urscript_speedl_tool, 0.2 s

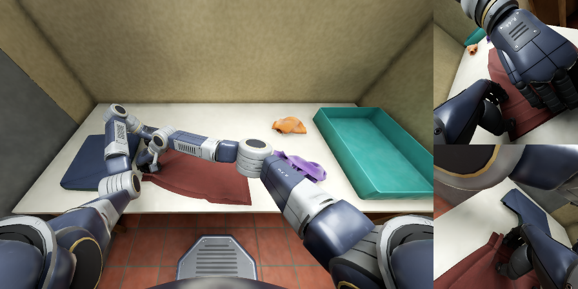R -289 589 318, 1 100 0, -100 1 -1, 42, tips 15 18 124, 21 76 125, 4 76 125, -13 76 122, -28 78 109. L -286 591 435, 0 100 -1, -100 0 -1, 42, tips 15 -18 124, 21 -76 125, 4 -76 125, -13 -76 122, -28 -78 109. Base. Head 0 52. Camera 620, 0 79 62, 100 0 0

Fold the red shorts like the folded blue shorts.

speedl(in_tool([0.015, 0.001, 0.037, 0.00, 0.00, 0.00]), a=5) # right
rq_move(142) # right
set_thumb([0.000, 0.000, 0.000]) # right
set_index([0.000, 0.000, 0.000]) # right
set_middle([0.000, 0.000, 0.000]) # right
set_ring([0.000, 0.000, 0.000]) # right
set_little([0.000, 0.000, 0.000]) # right
speedl(in_tool([0.001, -0.002, 0.032, 0.00, 0.00, 0.00]), a=5) # left
rq_move(142) # left
set_thumb([0.000, 0.000, 0.000]) # left
set_index([0.000, 0.000, 0.000]) # left
set_middle([0.000, 0.000, 0.000]) # left
set_ring([0.000, 0.000, 0.000]) # left
set_little([0.000, 0.000, 0.000]) # left
set_base([0.000, 0.000, 0.00])
set_head([0.00, 0.00])
